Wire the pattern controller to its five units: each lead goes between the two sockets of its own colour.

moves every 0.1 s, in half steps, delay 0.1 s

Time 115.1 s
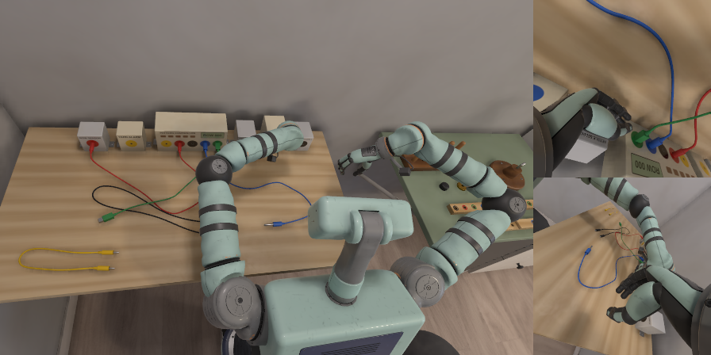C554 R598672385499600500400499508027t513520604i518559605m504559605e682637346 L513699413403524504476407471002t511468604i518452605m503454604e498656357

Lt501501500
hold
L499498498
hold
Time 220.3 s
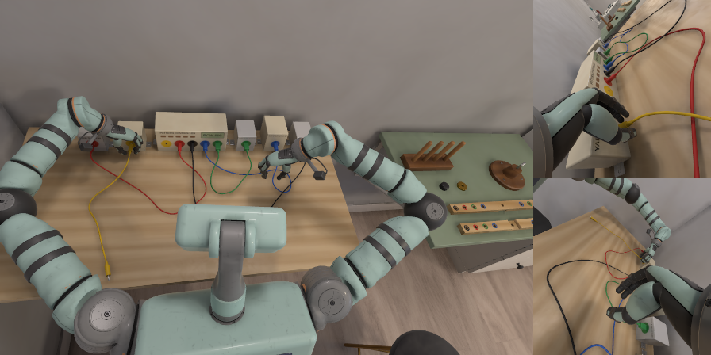C554 R538672373500600500400500507026t513520604i518559605m504559605e622636334 L428701400501600500409501460020t513477605i517445605m503445605e397658321

Lt500495500i500506500m500506500
Lt500495500i500506500m500501499
Lt500499500i500506500m500500499
Li500506500
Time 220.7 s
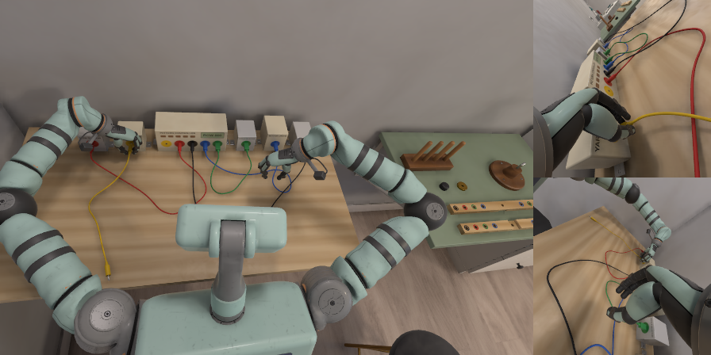C554 R538672373500600500400500507026t513520604i518559605m504559605e622636334 L428701400501600500409501460010t513472605i517451606m503449606e397658321

Lt500495499i500504499m500503499
Lt501488496i500506497m500506498
Lt502481493i499510495m500508497
hold
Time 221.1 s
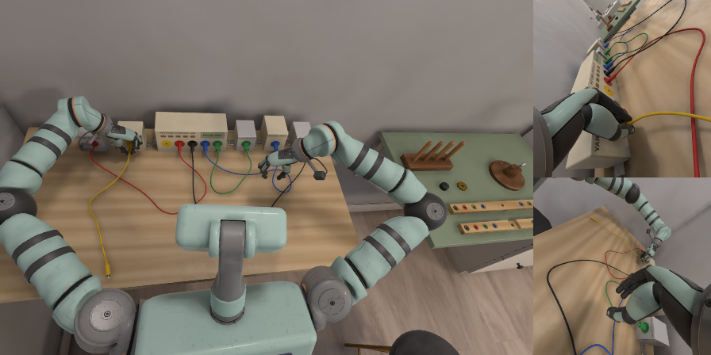C554 R538672373500600500400500507026t513520604i518559605m504559605e622636334 L428701400501600500409501460006t513471605i518456605m503448606e397658321

Lt502482493i499510495
Lt502480492i500511495m501508497
L498498501
L499498504
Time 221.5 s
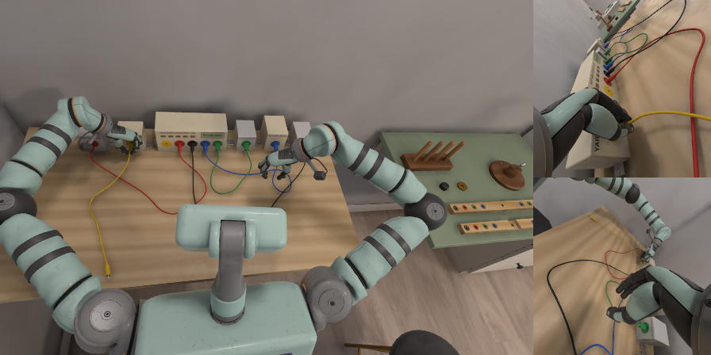C554 R538672373500600500400500507026t513520604i518559605m504559605e622636334 L428701400501600500408501460004t512469604i518456605m503448606e397658321

L498496507
L498496511
L498498513
L497498516
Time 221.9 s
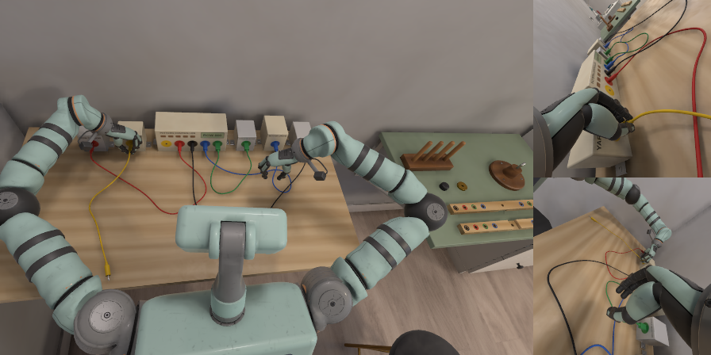C554 R538672373500600500400500507026t513520604i518559605m504559605e622636335 L428701401501600500408501460004t514469604i520456605m504449606e398658322

L497498514
L494498513
L494498513
hold
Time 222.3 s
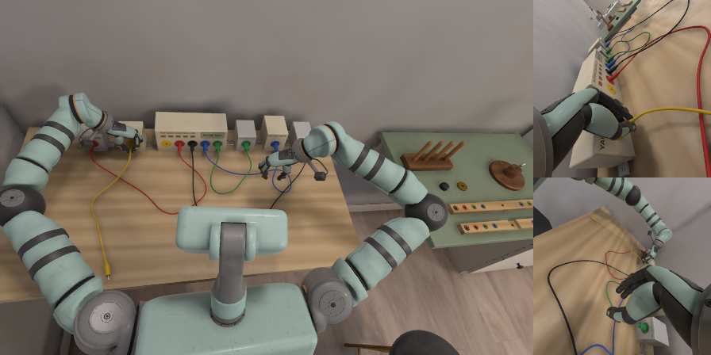C554 R538672372500600500400500507026t513520604i518559605m504559605e622636335 L428701403501600499408501460005t517470605i520455605m504449606e400659324

hold
L497498499t499489496i498506497m500504498
L500498487t499500500i499500500m500501500
L500496483501498502500t501501500i500499500m500499500
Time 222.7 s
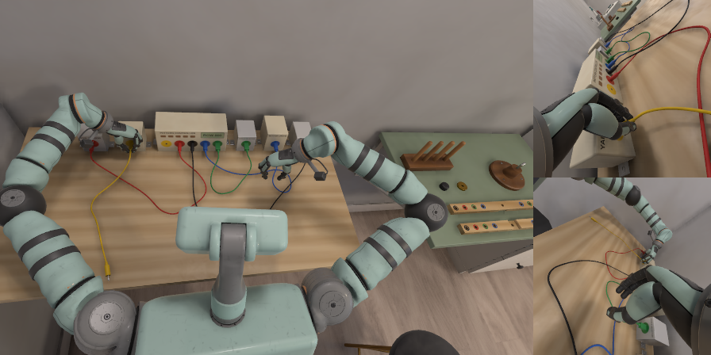C554 R538672373500600500400500507026t513520604i518559605m504559605e622636335 L428701403501600500408501460005t517470604i520455605m504448606e400659324

L502490482t501502500i500499500m500499500
L502470487t502502500i501498500m500498500
L502450493t501503500i501497500m500498500
L508438499t499508500i500489500m500492499
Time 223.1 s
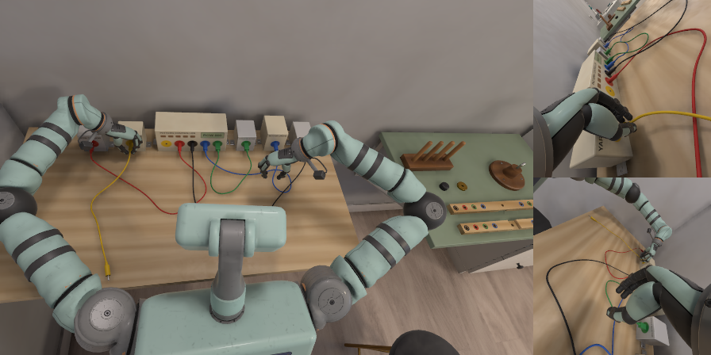C554 R537672373500600500400500507026t513520604i518559605m504559605e622636335 L428699401500600500409500459009t517471605i520454605m504446606e397657321

L514434503t497508500i499489500m500494499
L514444503t496506500m500497499
L513458502i498496500
L508474499t498501500i498499500
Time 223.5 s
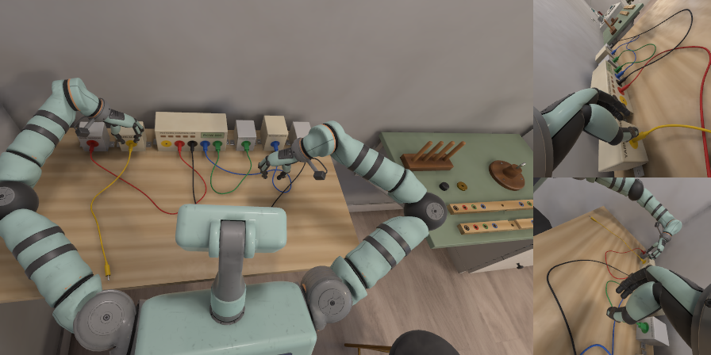C554 R538672373500600500400500507026t513520604i518559605m504559605e622636335 L430686401500600500409500459025t515479605i520443605m504440605e400652322

L504486499m499501500
hold
hold
hold
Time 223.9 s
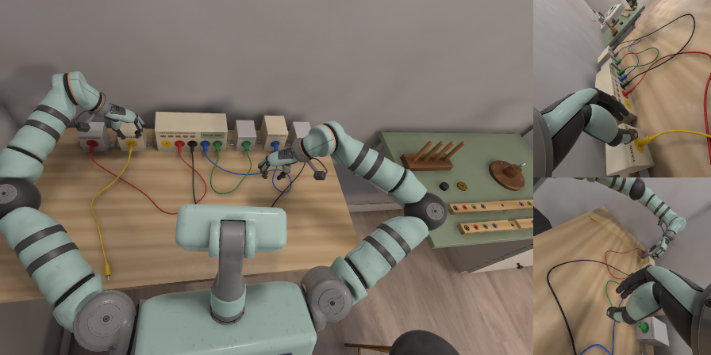C554 R538672373500600500400500507026t513520604i518559605m504559605e622636334 L431683402500600500409500459026t513480605i518442605m503441605e401650323

hold
L500498489500508500500
L500500481500518500500
L500500470500530500500
L501502461500544500500
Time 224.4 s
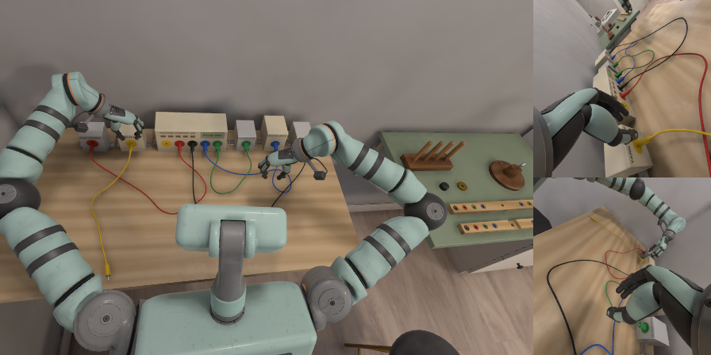C554 R538672373500600500400500507026t513520604i518559605m504559605e622636334 L431683400500600500406500465026t513480605i518442605m503441605e401650323

L502502459500550500500
L502502459500552500500
L502502459500552500500
L502500459500554500500
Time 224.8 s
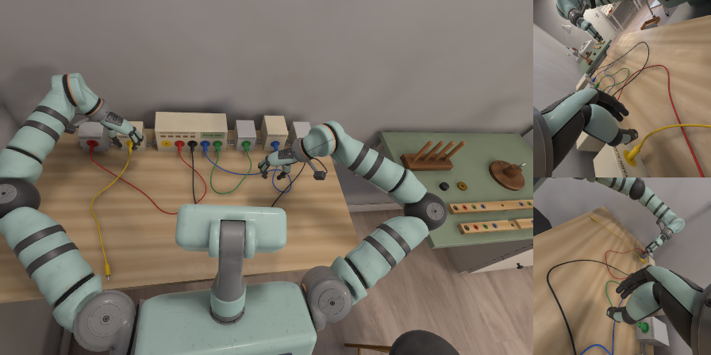C554 R538672373500600500400500507026t513520604i518559605m504559605e622636334 L431684392500600501400500501026t513480605i518442605m503441605e401650323

L503500461498554501500
L503502461498554501500
L504502463500554500500
L502500463500552500500
